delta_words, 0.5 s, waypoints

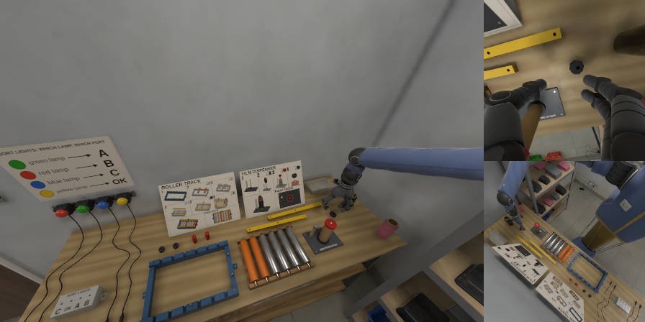R 532 771 604, 0 100 2, 100 0 -2, 65, tips 0 -44 176, 15 43 178, -15 44 178. Base. Camera 883, 0 58 81, 100 1 0

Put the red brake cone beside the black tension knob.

R left 69 up 95 near 97 tipnear 1 ccw 12 open 2t500499500i500502500m500502500 B500500500
